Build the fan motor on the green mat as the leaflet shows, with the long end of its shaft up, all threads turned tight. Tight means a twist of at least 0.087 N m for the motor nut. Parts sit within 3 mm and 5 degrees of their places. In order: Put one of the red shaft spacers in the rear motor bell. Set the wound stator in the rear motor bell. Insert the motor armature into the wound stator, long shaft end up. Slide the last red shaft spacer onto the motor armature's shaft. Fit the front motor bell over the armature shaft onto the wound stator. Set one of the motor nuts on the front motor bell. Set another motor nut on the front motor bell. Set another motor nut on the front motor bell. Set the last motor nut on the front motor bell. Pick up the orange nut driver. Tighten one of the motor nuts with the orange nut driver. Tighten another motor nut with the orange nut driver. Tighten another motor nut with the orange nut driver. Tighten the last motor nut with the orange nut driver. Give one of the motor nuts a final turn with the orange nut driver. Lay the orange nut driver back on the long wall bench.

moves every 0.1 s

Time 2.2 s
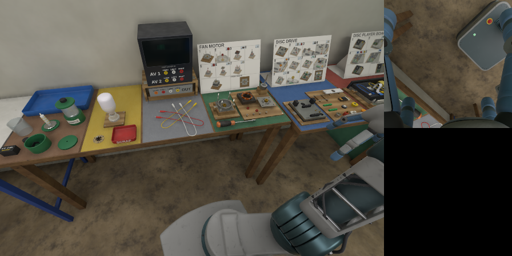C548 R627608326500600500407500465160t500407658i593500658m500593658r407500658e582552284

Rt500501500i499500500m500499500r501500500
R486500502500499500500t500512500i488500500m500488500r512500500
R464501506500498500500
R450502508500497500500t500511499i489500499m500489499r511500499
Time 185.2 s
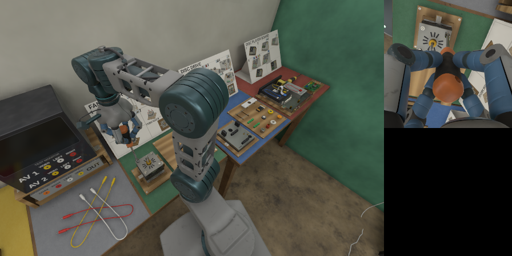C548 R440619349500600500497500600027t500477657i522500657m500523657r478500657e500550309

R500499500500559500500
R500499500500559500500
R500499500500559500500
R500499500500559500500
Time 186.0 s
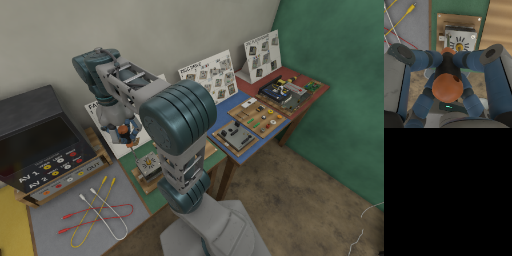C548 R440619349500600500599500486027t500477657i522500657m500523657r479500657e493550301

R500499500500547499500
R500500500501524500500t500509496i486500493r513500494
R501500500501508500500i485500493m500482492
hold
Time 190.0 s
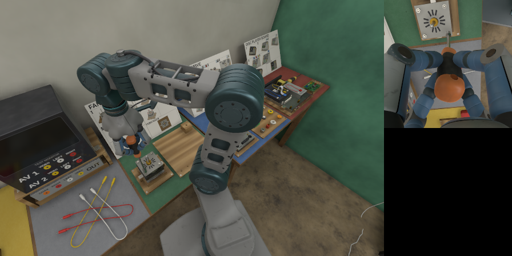C548 R450616336500600500476500403027t500477656i523500657m500523657r480500656e519550313

R500500500i465502478m502464477r530502482
Ri465502478m502464477r530502482
Ri465502478m502464477r530502482
R500500500500500500500i465502477m502464476r530502482
R500501500i465502477m503464476r530502482
R499502500t501520490i465502477m503464476r530502482
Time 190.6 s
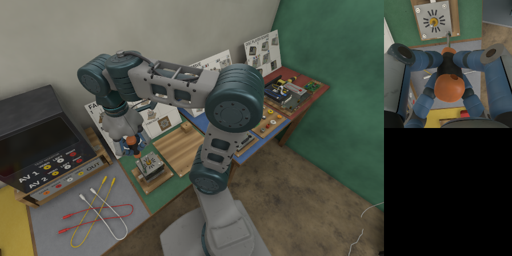C548 R450617336500600500476500403027t500477656i523500657m500523657r480500656e519550313

Ri465502477m503464476r529502482
Ri465502477m503464476r529502482
R500502500i465502477m503464476r529502482
R500503500i465502477m503464476r529502482
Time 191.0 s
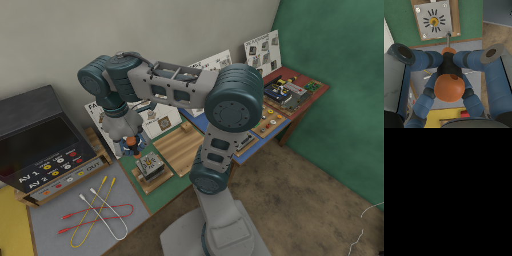C548 R450618336500600500476500403027t500477656i523500657m500523657r480500656e518550313

R500502500i465502477m503464476r529502482
Ri465502476m503464476r529502482
Ri465502476m503464476r529502482
Ri465502477m503464476r529502483
R501500500500503500500t501518492i468502480m503466479r526503485
R501501500500523500500t501515493i472503483m503470482r522503488
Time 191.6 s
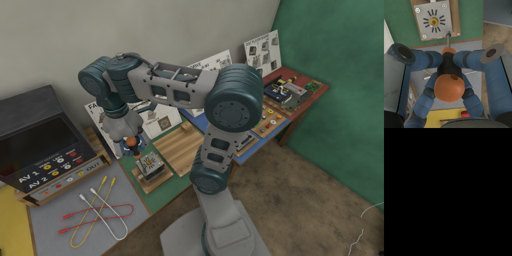C548 R450618336500600500474500403027t500477656i523500657m500523657r479500656e519550313

R501502500500544500500t501512495i475503486m503473485r518503491
R500503500500554500500t501511496i477503488m503476487r516503493
R501503500500556500500t501510497i479503489m503477488r514503494
R501502500500557500500t501509497i480503490m503478489r513503494
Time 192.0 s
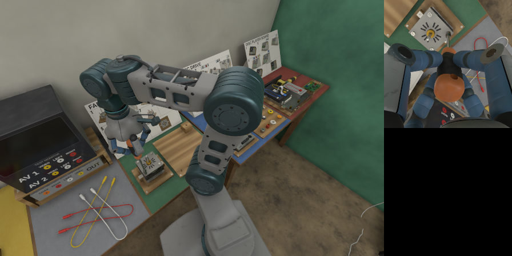C548 R450619336500600500417500445028t500477657i523500657m500524657r479500657e518550311

R500501500500557500500i481503490m503479489r512503494
R500501500499556500500t501508497i482503491m503480490r511503495
R499500500499556500500i482503491m503480490r511503495
R500500500500556500500t501507497i482503491m503481490r510503496e497501495
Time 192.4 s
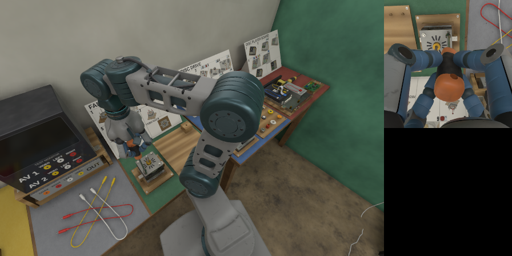C548 R450619336500600500403500525028t500477657i523500657m500524657r479500657e516551307

R500500500500557500500i483503491m503481490r510503496
R500500500500557500500i483503491m503481490r510503496
R500500500500556500500i483503491m503481490r510503496
R500500500500556501500i483503492m503481491r509503496
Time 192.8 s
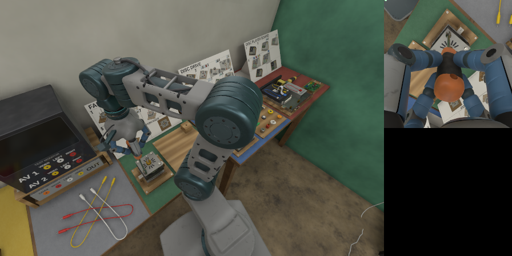C548 R450619336501600500453500588028t500476657i523500657m500524657r479500657e515551304

R500500500500556501500i483503492m503481491r509503496
R500500500500557500500i483503492m503481491r509503496
R500500500500557500500i483503491m503481490r509503496
R500500501501556500500i483503491m503481490r509503496
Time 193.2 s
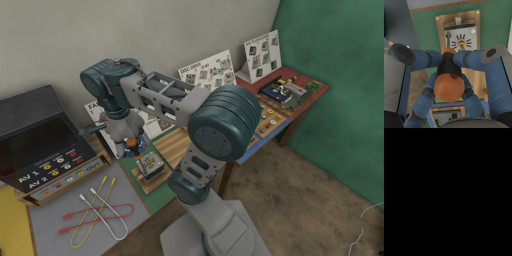C548 R450619336500600499535501594028t500476657i523500657m500524657r479500657e512552299

R500500501501556500500i483503492m503481491r509503497
R500500500500557500500i483503492m503481491r509503497
R500500500500557500500i483503492m503481491r509503497
R500500500501556500500i483503492m504481491r509503496e493500489
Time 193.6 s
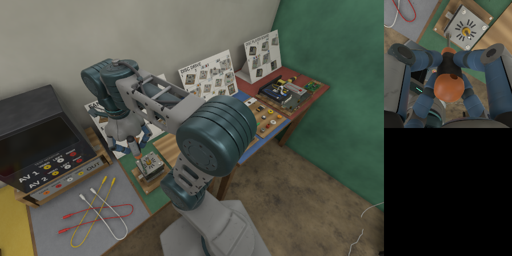C548 R450619336500600499593500537028t500476657i523500657m500524657r478500657e507552293

R500500500501556500500t501506498i483503492m504481491r509503496
R500500500501556500500i483503492m504481491r509503496
R500500500500553499500t500505498i487502494m503486493r507502497
R500500500500534499500t500502499i496501498m501495498r502501499e489500488
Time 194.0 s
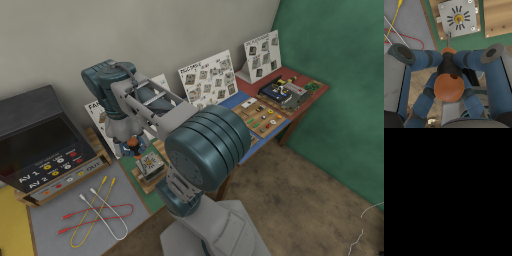C548 R450619336500600500591500458029t500476657i523500657m500524657r479500657e504552288

R500500500501513500500t500499500i501500500m500501500r499500500
Rt500497500i503500500m500503500r497500500
R501500500500500499500t500495500i505500500m500505500r495500500
Rt500494500i506500500m500505500r491500500
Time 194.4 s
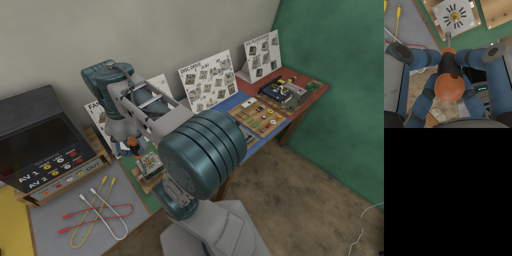C548 R450619336500600500585500448035t500473657i527500657m500527658r476500657e502552286

Rt500496500i504500500r493500500
Rm500502500r496500500
R500500500500496500500
R499500500500477501500
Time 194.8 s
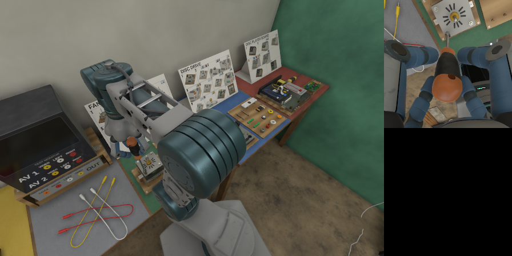C548 R450619336500600500586500449042t500469657i530500657m500531658r469500657e502552286

R500500500500456501500
R501500501500445500500
R501500501500443500500
R500500500500443500500
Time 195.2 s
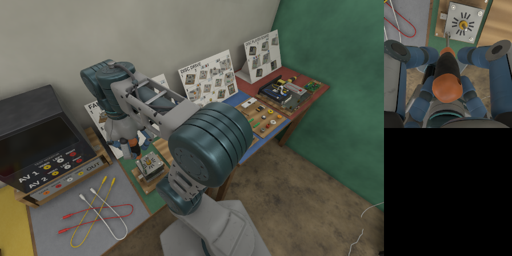C548 R450619336500600500598500520042t500469657i530500657m500531658r469500657e506552290

R500500500500443500500
R500500500500444500500
R500500500500444500500
R500500500499443500500
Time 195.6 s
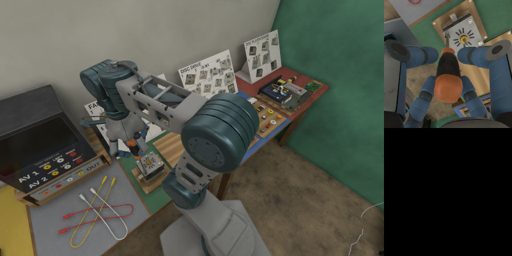C548 R450619336500600501551500586042t500469657i530500657m500531658r469500657e510552295

R500500500499443500500
R500500501500444500500
R501500501500444500500
R501500500500443500500
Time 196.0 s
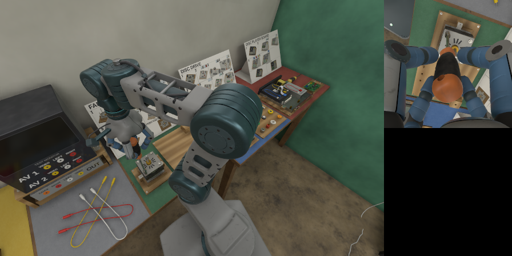C548 R450619336500600500470500595042t500469657i530500657m500531658r469500657e513551301

R500500500500443500500
R500500500500444500500
R500500500500444500500
R500500500500443500500
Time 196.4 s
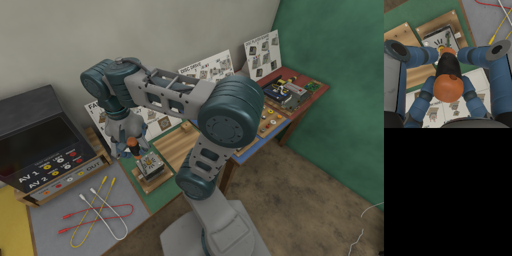C548 R450619336500600500409500541042t500469657i530500657m500531658r469500657e516551306

R500500500500443500500
R500500500500444500500
R500500500500444500500
R500500500500443500500
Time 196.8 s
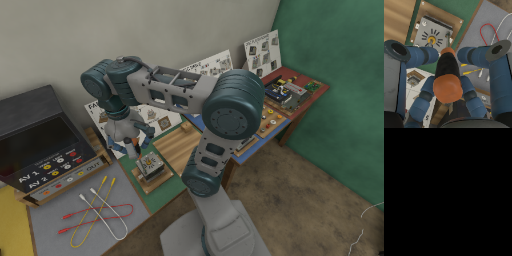C548 R450619336500600500409500459042t500469657i530500657m500531658r469500657e518550310

R500500500500443500500
R500500500500444500500
R500499500500444500500
R500499500500443500500
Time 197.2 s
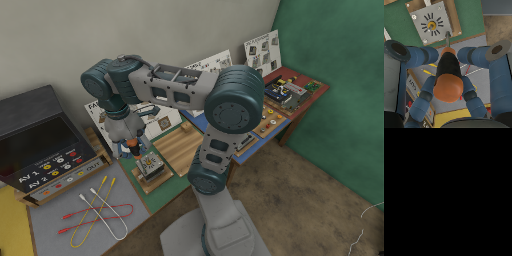C548 R450619336500600500469500405042t500469657i530500657m500531658r469500657e518550312

R500500500500443500500t500504500i497500500m500496500r504500500
R500500500500444500500t500503499i496500499m500494498r505500499
R500500500500447500500t500504500i496500500m500495500r504500500
R500500500500466500500t500504500i496500500m500495500r504500500
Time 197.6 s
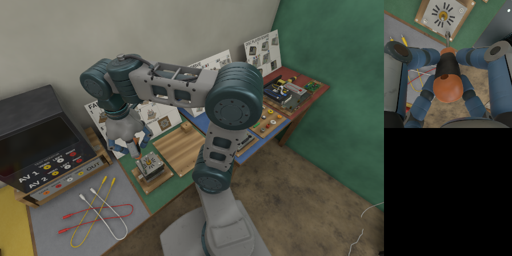C548 R450619336500600500549500413035t500473657i527500657m500526657r473500657e519550314

R500500500500487500500i497500501r504500501
Rt500504500i496500500m500495500r504500500
Rt500499500i501500500m500500499r502500500
Rt500504498i495500497m500493497r505500497
Rt500508497i489500495m500488495r511500495
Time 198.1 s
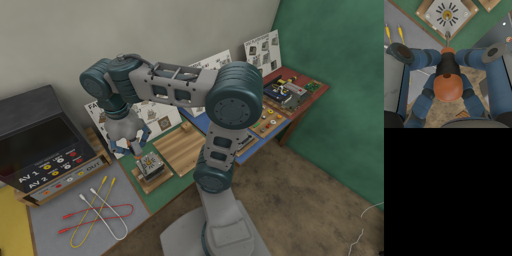C548 R450619336500600500559500419030t500475657i525500657m500524657r476500657e519550315

Rt500509496i486500494m500486494r512500494
Rt500507497i490500496m500489495r509500496
R500500500500512501500r509500496
R500500500500535500500i490500496
R501500500500551500500t500507497i489500495m500488495r510500495
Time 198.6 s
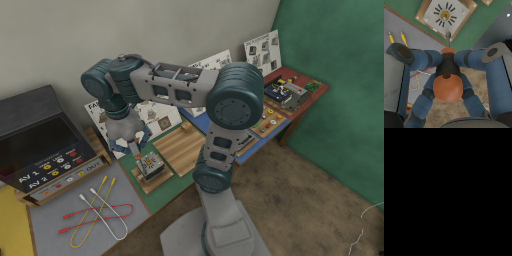C548 R450619336500600500538500408029t500476657i524500657m500524657r477500657e519550314

R500500500500556500500t500508497i488500495m500487494r512500495
R500500500500557500500t500509496i486500494m500485493r514500494
R500500500500557500500
R500499500500557500500
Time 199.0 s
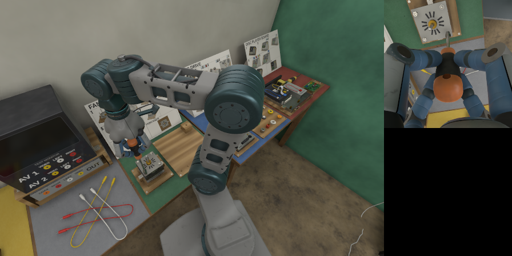C548 R450619336500600500457500410029t500476657i524500657m500524657r477500657e519550312

R500499500500556499500
R500500500500556499500
R500500500500557500500
R500499500500557500500
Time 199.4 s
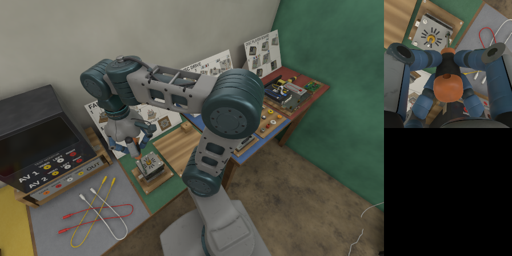C548 R451619336500600500404500471029t500476657i524500657m500524657r477500657e517551309

R500499500500557500500
R500500500500557500500
R501500500500556500500
R500499500500556500500
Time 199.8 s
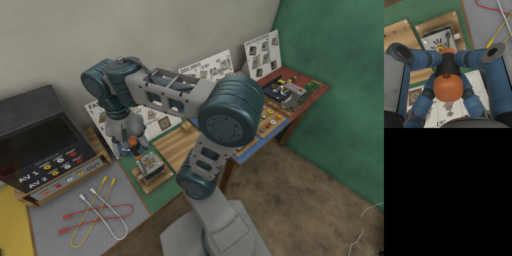C548 R450619336500600500415500552029t500476657i524500657m500524657r477500657e516551305

R500500500500557500500
R500500500500557500500
R500499500500557500500e495500491
R500499500500556500500
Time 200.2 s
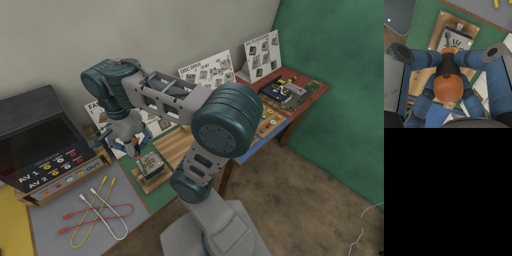C548 R450619336500600500482500598029t500476657i524500657m500524657r477500657e513552301

R500500500500556500500
R500500499500557500500
R500499500500557500500
R500499500500556500500
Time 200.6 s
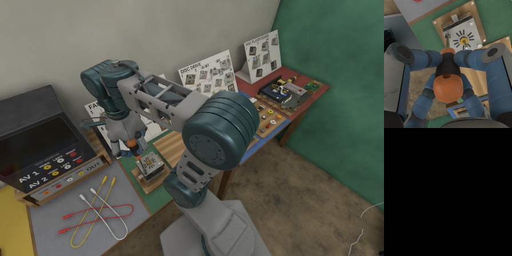C548 R450620336500600500561500579029t500476657i524500657m500524657r477500657e510552295

R500500500500556500500
R500500499500557500500
R500499500500557500500
R500499500500557500500
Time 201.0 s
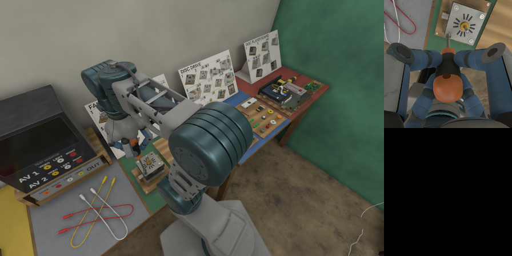C548 R450620336500600500600500507029t500476657i524500657m500524657r477500657e505552289

R500500500500557500500
R500500500501544500500t500505498i493500497m500492497r507500497
R500499500501522499500t500499500i501500500m500501500r499500500
R500499500500506500500t500498500i502500500m500502500r498500500
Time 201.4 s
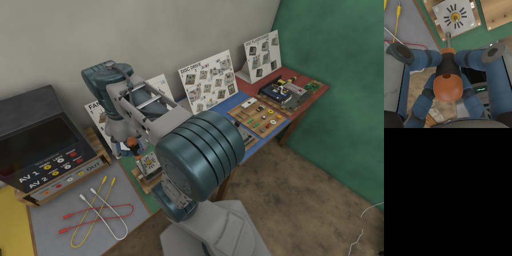C548 R450620336500600500585500448030t500475657i525500657m500524657r476500657e501552285

R500500500t500496500i504500500m500504500r496500500
R501500500500500500500
hold
Rt500499500m500503500r497500500
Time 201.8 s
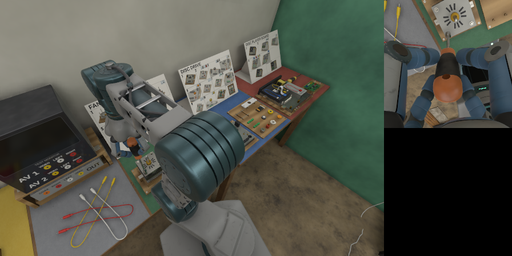C548 R450620336500600500585500447037t500471657i529500657m500528657r473500657e501552285

Rt500499500i501500500
R500500500500487500500t500499500r497500500
R500500500500465500500i501500500
R500500500500449500500
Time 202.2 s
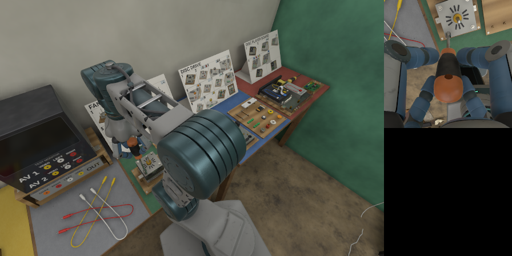C548 R450620336500600500595500469040t500470657i529500657m500530657r470500657e502552286

R501500500500444500500t500499500
R500500500500443500500
R500500501500443500500
R500500501499444500500
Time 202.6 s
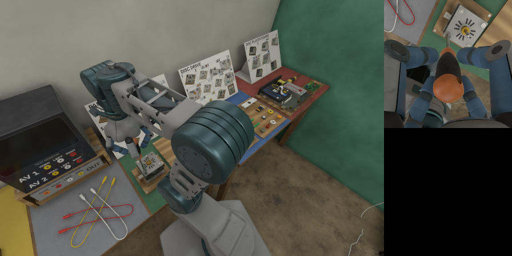C548 R450620336500600500587500550041t500470657i530500657m500530657r469500657e507552291

R500500500499444500500
R500500500500444500500
R501500500500443500500
R501500500500443500500
